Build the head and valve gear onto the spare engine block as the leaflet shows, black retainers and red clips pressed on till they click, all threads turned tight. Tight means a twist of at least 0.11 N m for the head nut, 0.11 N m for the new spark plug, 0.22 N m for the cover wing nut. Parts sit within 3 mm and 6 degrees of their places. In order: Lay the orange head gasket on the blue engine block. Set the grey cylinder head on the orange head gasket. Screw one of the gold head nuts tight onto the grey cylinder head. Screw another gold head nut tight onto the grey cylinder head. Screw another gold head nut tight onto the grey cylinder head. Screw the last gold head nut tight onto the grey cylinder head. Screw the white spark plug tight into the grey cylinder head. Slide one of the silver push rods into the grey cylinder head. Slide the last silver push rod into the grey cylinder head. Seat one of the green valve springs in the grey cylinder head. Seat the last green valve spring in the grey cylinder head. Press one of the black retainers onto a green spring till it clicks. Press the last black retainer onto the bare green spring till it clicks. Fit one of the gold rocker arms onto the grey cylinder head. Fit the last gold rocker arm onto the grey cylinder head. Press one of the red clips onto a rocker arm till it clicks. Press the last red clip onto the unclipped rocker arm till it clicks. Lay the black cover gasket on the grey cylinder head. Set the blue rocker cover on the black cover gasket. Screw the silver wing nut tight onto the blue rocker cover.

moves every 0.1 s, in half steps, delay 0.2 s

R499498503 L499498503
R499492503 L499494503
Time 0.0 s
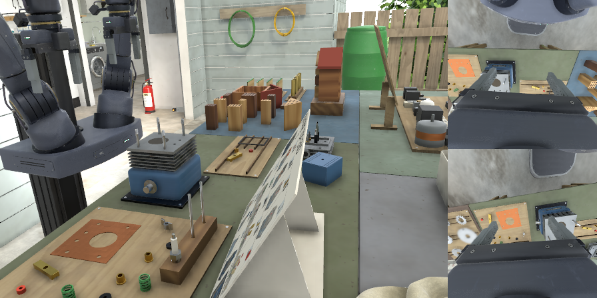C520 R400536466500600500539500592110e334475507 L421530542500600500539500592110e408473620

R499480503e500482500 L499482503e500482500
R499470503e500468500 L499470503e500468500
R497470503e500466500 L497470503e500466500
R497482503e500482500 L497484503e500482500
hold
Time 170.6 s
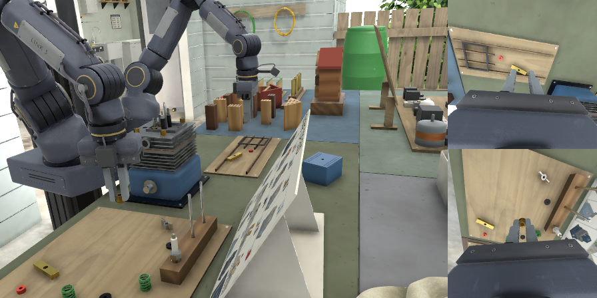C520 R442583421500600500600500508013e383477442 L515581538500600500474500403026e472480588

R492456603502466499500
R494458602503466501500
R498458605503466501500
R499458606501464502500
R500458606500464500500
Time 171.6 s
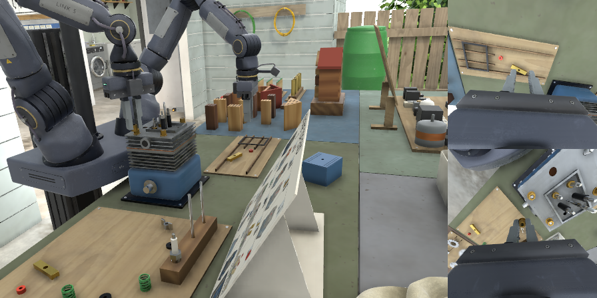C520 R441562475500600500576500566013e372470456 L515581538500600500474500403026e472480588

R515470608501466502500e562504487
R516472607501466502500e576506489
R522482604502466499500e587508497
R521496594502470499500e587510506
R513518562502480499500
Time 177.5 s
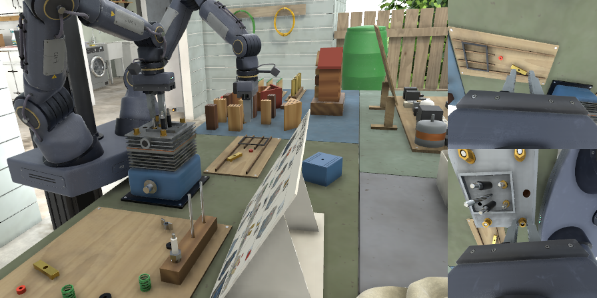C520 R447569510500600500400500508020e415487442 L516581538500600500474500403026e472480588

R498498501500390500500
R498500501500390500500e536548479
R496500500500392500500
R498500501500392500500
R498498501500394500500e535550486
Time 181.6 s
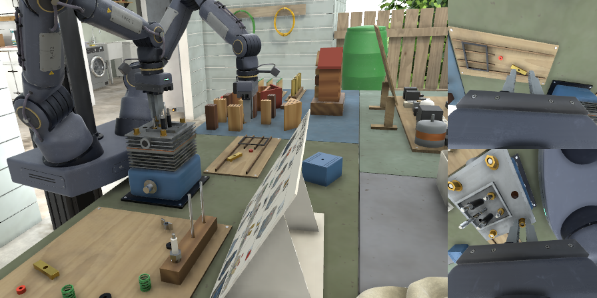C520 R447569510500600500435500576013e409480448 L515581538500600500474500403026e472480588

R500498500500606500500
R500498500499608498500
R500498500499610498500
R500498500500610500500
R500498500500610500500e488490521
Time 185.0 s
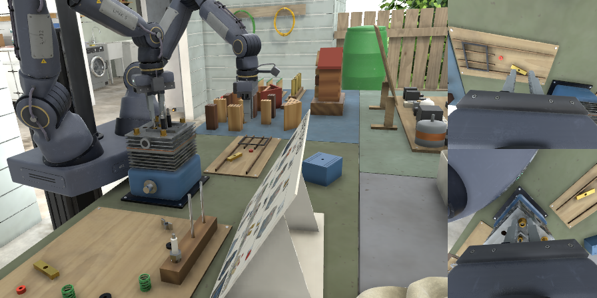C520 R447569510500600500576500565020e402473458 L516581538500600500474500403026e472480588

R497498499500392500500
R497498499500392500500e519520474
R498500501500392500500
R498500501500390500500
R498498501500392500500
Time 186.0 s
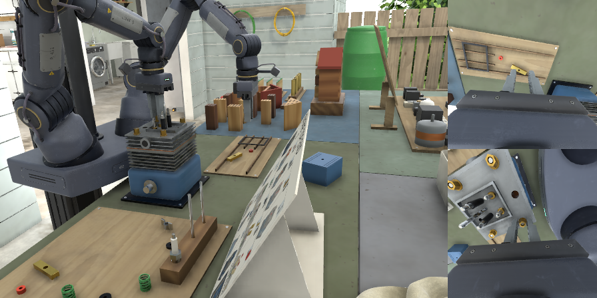C520 R447569510500600500411499545020e412483445 L516581538500600500474500403026e472480588

R498500501500390500500e537542470
R497498499499392498500
R497498499500394500500
R498500501500392500500e536548477
R498500501500392500500
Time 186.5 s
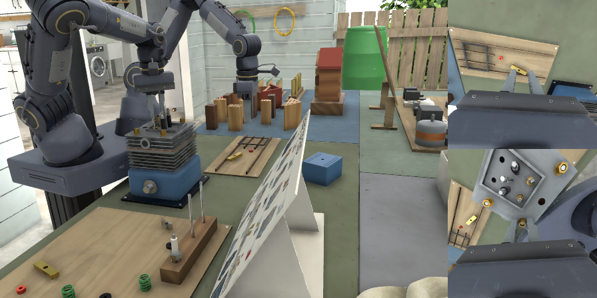C520 R447569510500600500413500451020e421493438 L515581538500600500474500403026e472480588

R498500501500390500500
R498498501500392500500e534548484
R498500501502392499500
R497500499500390500500e536556488
R496500500500390500500
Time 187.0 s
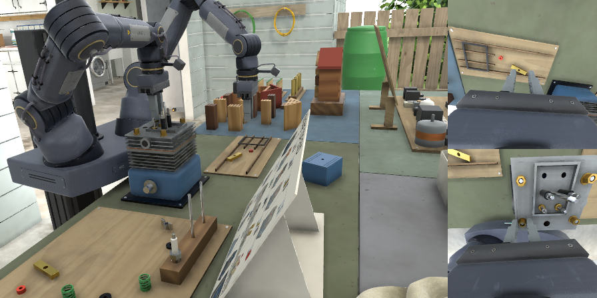C520 R447569510500600500492500400020e430506434 L516581538500600500474500403026e471480588

R498498501500392500500
R498498501500390500500e530552499
R498500501500400500500
R498500501500436500500
R497500499500476500500
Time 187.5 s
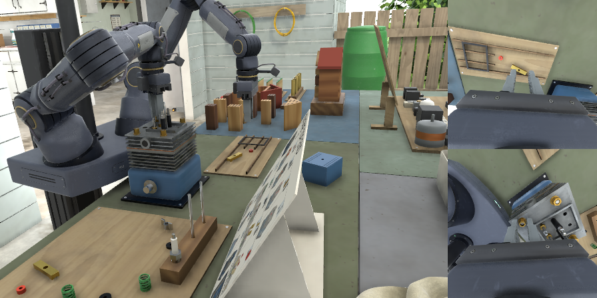C520 R447569510500600500578500437020e438520433 L515581538500600500474500403026e471480588

hold
R497498499500500500480
R498498501
hold
hold
hold
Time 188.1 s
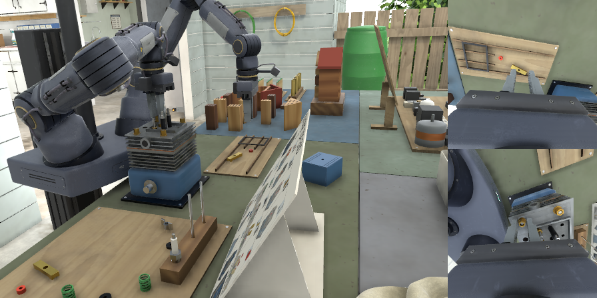C520 R447569510500600500584500446019e439521433 L515581538500600500474500403026e471480588

hold
R497500499499508498500
R497500499499544498500e490484498
R497500499500584500500
R497500499500606500500
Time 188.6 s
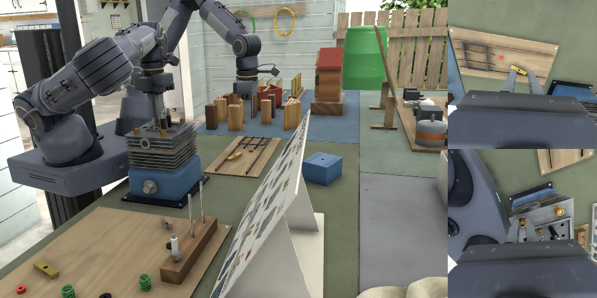C520 R447569510500600500582500442013e438519433 L516581538500600500474500403026e472480588

R497500499500608500500e470450503
R497500499500608500500
R497500499500610500500e468452508
R497500499498608501500
R497500499498610501500e469452514
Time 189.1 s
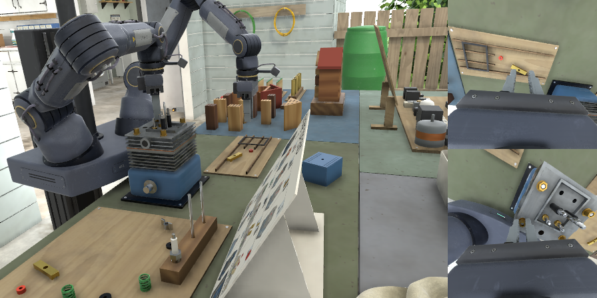C520 R447569510500600501502501400013e430506434 L515581538500600500474500403026e472480588

R497500499497608499500
R497500499497610499500
R498500501500610500500e466454522
R498500501500608500500
R498500501500608500500e469462523
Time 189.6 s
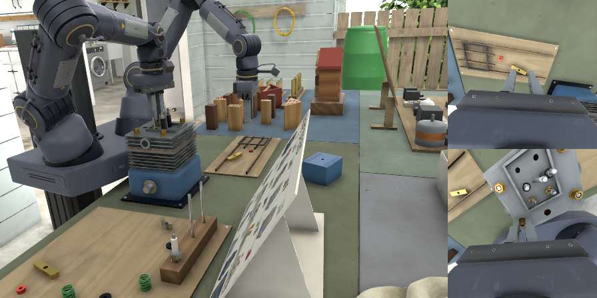C520 R447569510500600500418500443013e421493438 L515581538500600500474500403026e472480588

R498500501500610500500
R498500501500608500500
R498500501500610500500e473466528
R498500501500606500500
R498500501500610500500
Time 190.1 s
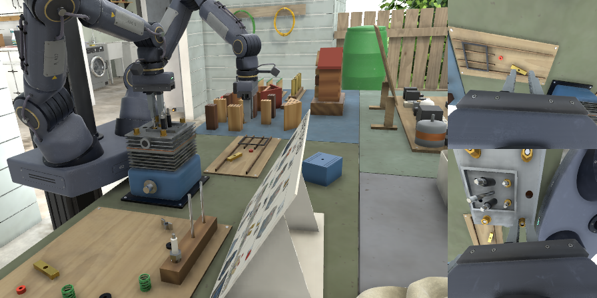C520 R447569510500600500407500537013e412483445 L515581538500600500474500403026e472480588

R498500501498610501500
R498500501498610501500e480480524
R498500501499608498500
R497500499499610498500
R497500499500608500500
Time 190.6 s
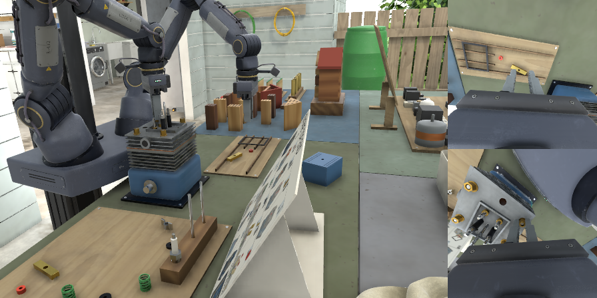C520 R447569510499600500479500598013e406477452 L515581538500600500474500403026e472480588

R497500499500608500500
R497500499500610500500e489488518
R497500499500608500500
R497500499500608500500
R497500499500610500500
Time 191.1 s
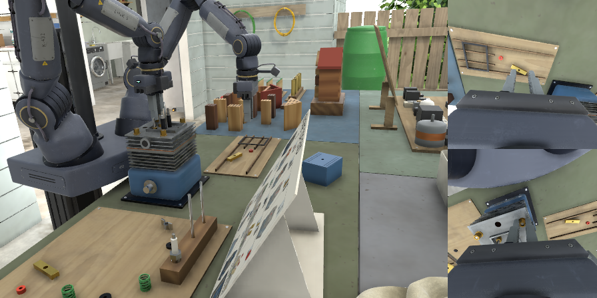C520 R447569510500600500570500572013e402473458 L516581539500600500474500403026e472480588

R497500499498608501500
R497500499498608501500
R497500499500608500500
R497500499499602498510e492496512
R497500499499566498507
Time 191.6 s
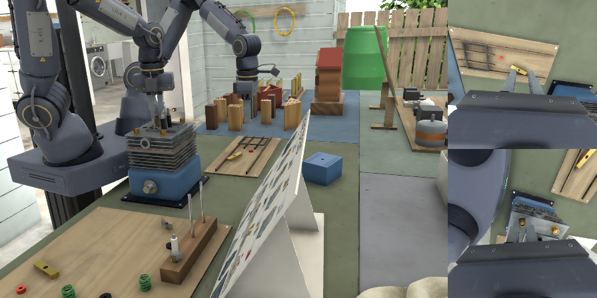C520 R447569510500600500598500482013e398470464 L516581539500600500474500403026e472480588

hold
R497498499500504500500
hold
hold
R498500501
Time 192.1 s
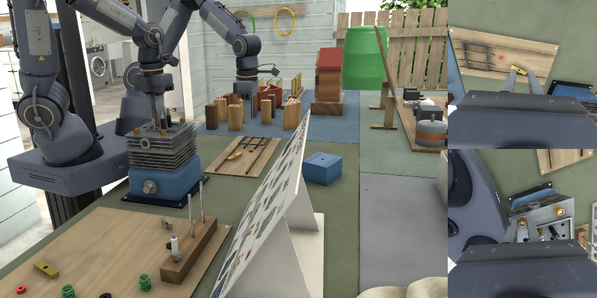C520 R447569510500600500584500446020e398470464 L515581538500600500474500403026e472480588

hold
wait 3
R497498499500456500500
R497498499500412500500
R498500501500392500500
R498500501500394500500
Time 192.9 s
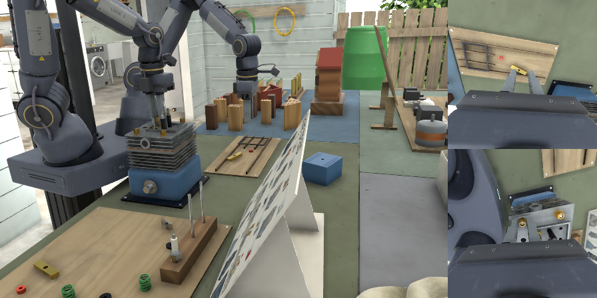C520 R447569510500600500597500474020e398470463 L515581539500600500474500403026e472480588

R498498501500392500500
R497498499500390500500e515512475
R497500499500392500500
R497500499500390500500
R498498501500392500500
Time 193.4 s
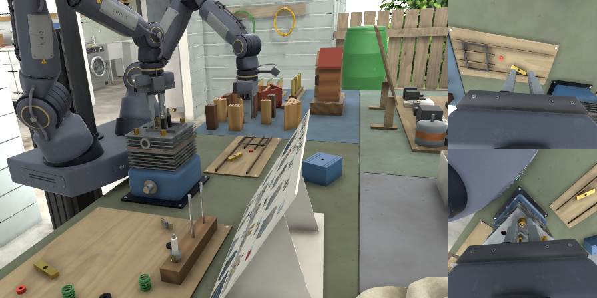C520 R447569510500600500576500565020e402473458 L515581538500600500474500403026e472480588

R498498501500392500500
R498500501500392500500e521518473
R497500499500390500500
R497500499500392500500
R497498499500392500500
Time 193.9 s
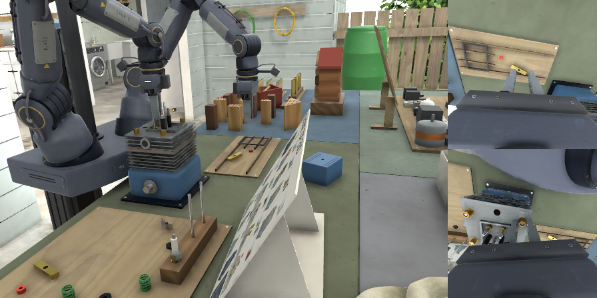C520 R447569510500600500488500599020e406477452 L515581538500600500474500403026e472480588

R498500501500392500500e529526471
R498500501500392500500
R498500501500392500500
R496498500500390500500e530536470
R498498501500390500500
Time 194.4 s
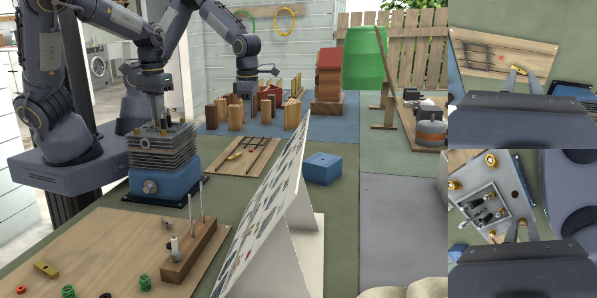C520 R447569510500600500411500546020e412483445 L516581538500600500474500403026e472480588

R498500501500392500500
R498500501500392500500e535542475
R497500499500392500500
R497500499500394500500e536546477
R498498501499392498500
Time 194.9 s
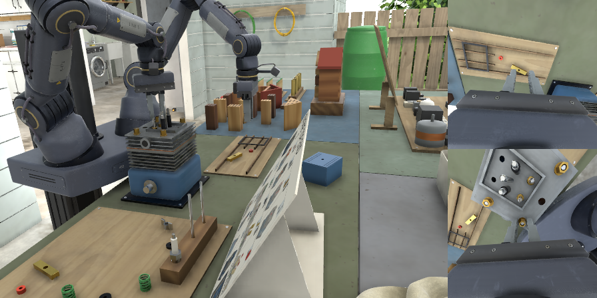C520 R447569510499600500413500451020e421494438 L515581538500600500474500403026e472480588

R498498501499392498500e535550481
R498500501500392500500
R498500501500394500500
R498500501500390500500e533550489
R496500500500392500500
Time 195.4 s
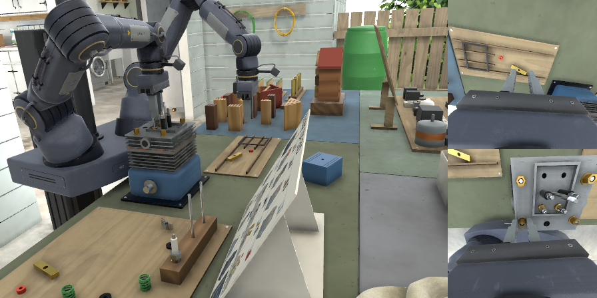C520 R447569510500600500493500400020e430506434 L516581538500600500474500403026e471480588

R497500499500392500500e532556494
R498498501500392500500
R498498501500398500500
R498500501500434500500
hold
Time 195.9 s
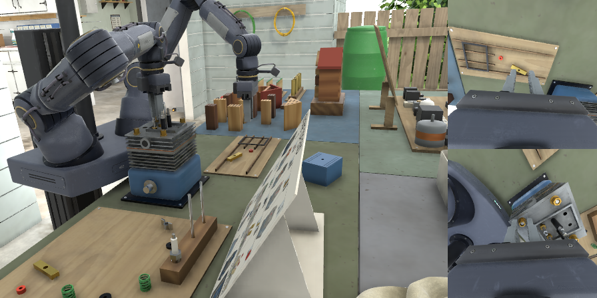C520 R447568510500600500578500437020e438519433 L516581538500600500474500403026e471480588

R497500499500496500500
R497498499500500500480
hold
hold
hold
hold
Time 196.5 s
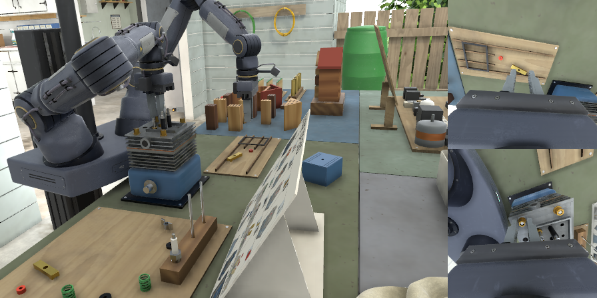C520 R447569510500600500584500446020e438520433 L515581538500600500474500403026e471480588

hold
R498500501500508500500
R498500501500544500500e493486499
R498500501499584498500
R498500501499604498500e473456499
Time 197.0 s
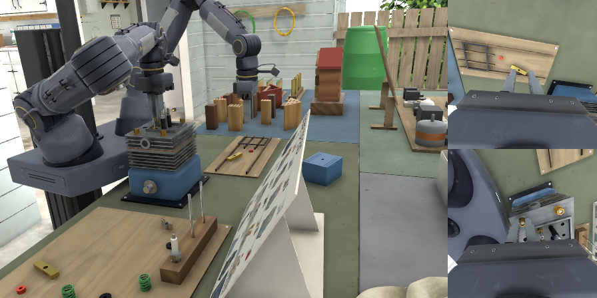C520 R447569510500600500577500436013e438519433 L515581538500600500474500403026e472480588

R498500501500608500500
R498500501500610500500
R498500501500608500500e468450508
R498500501499608498500
R498500501500610500500e468452512
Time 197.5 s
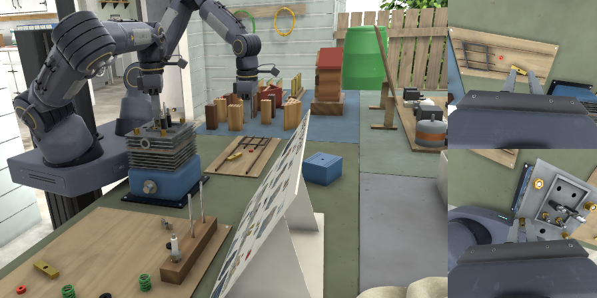C520 R447569510500600500493500400013e430506434 L515581538500600500474500403026e471480588

R497500499500608500500
R497500499500608500500
R497500499498608501500e470456521
R497500499498610501500
R497500499498610501500
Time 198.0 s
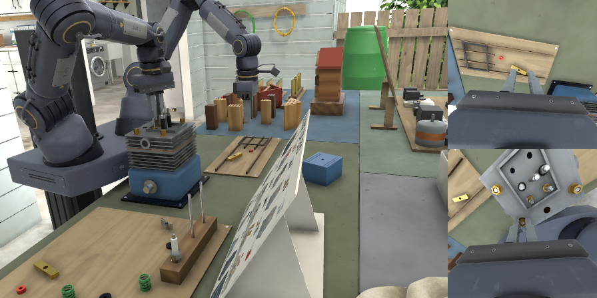C520 R447569510500600501413500451013e421493438 L515581539500600500474500403026e472480588

R497500499500608500500e468462526
R497500499500610500500
R497500499498608501500
R497500499498610501500e474470530
R497500499498610501500
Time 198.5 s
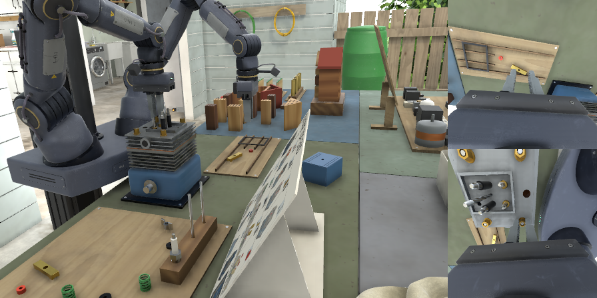C520 R447569510500600501411499545013e412483445 L515581538500600500474500403026e472480588

R497500499499608498500
R497500499499608498500e479478525
R497500499500608500500
R497498499500610500500
R497498499500608500500
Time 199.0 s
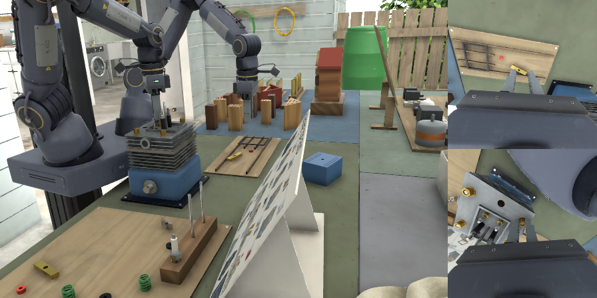C520 R447569510500600500489500599013e406477452 L516581538500600500474500403026e472480588

R497498499500608500500
R497498499500608500500
R497498499500610500500e491490518
R497498499500610500500
R497498499500610500500
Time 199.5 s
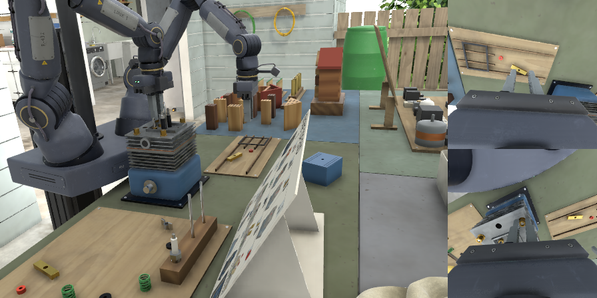C520 R447569510500600500576500565013e401473458 L515581539500600500474500403026e472480588

R497498499500610500500
R497498499500608500500
R497498499498610501500
R498498501498600501510
R498498501500566500508
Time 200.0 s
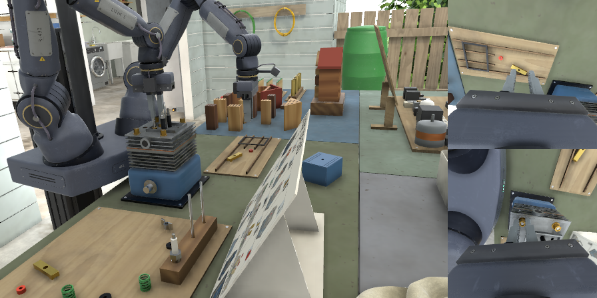C520 R447569510500600500596500473013e398470464 L515581539500600500474500403026e472480588

hold
R498498501499504498500
R497500499
R497500499500500500500
hold
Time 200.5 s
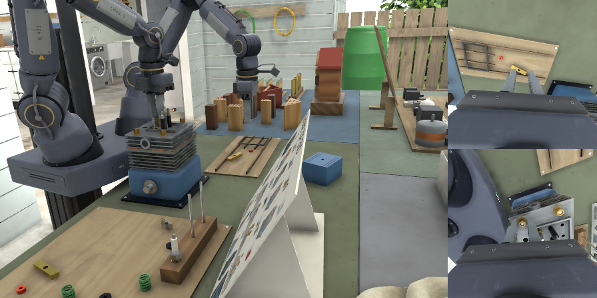C520 R447569510500600500584500446021e397469465 L516581538500600500474500403026e472480588

hold
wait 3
R497500499500456500500e508506488
R497500499500412500500
R497500499500392500500
R498498501500392500500
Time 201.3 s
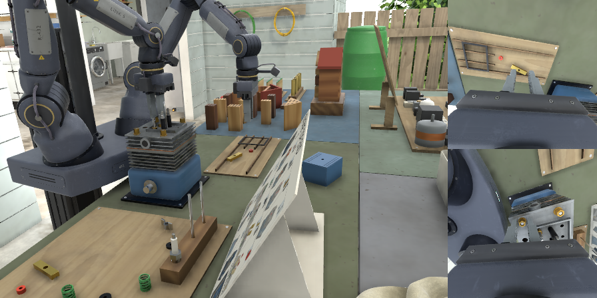C520 R447569510500600500593500464021e399470463 L515581539500600500474500403026e472480588

R498498501500390500500
R498498501500392500500e514512478
R497500499500394500500
R497500499500394500500
R498498501500390500500
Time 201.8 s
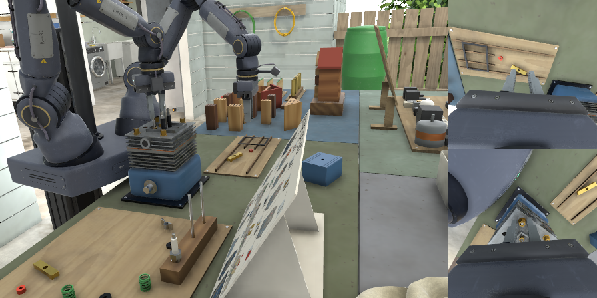C520 R447569510500600500582500558021e402473458 L515581539500600500474500403026e472480588

R498498501500392500500e519516474
R497500499500390500500
R497500499500390500500
R496500502500390500500
R498498501500394500500e526524470
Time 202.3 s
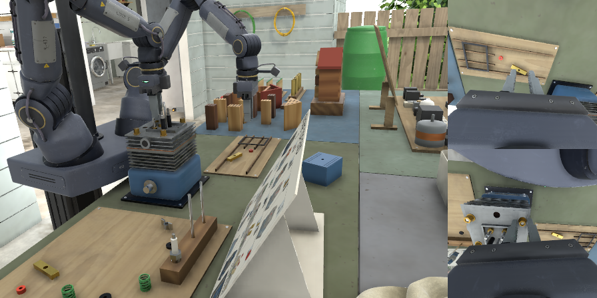C520 R447569510500600500497500600021e406477452 L516581538500600500474500403026e472480588

R497498499500390500500
R497500499500390500500
R498500501500392500500
R498500501500390500500e533536471
R498498501500390500500
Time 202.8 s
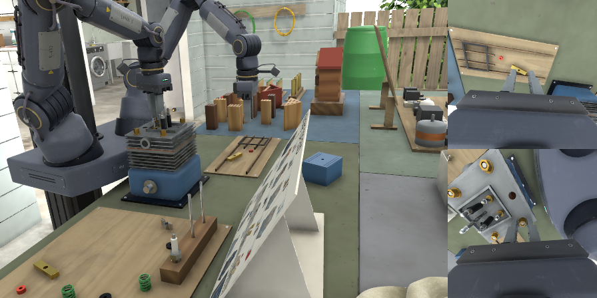C520 R447569510500600500416500554021e412483445 L515581538500600500474500403026e472480588

R497500499500394500500
R497500499500390500500e536542472
R498500501500390500500
R498498501500392500500e537548476
R498498501499392498500
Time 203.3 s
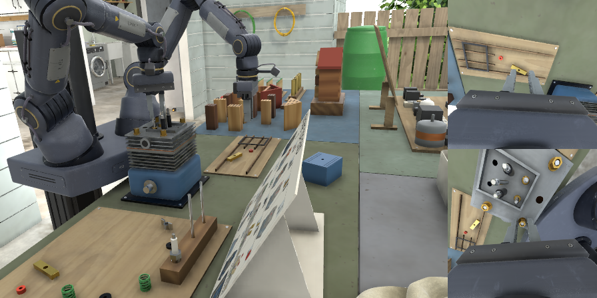C520 R447569510499600500409499460021e421493438 L515581538500600500474500403026e472480588

R497500499500390500500
R497500499500390500500e534552484
R498500501500390500500
R496498502500392500500e535554490
R496498502500390500500
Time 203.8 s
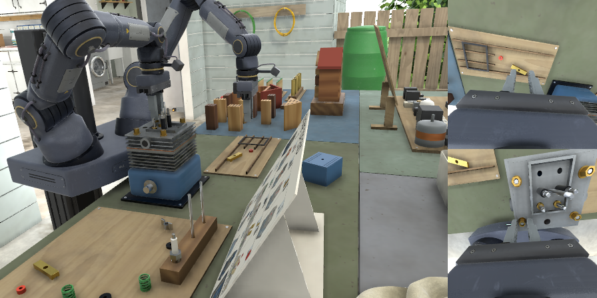C520 R447569510500600500482500402021e430506434 L515581538500600500474500403026e472480588

R498500501500392500500
R498500501500392500500e530550497
R497500499500400500500
R497500499500434500500
hold
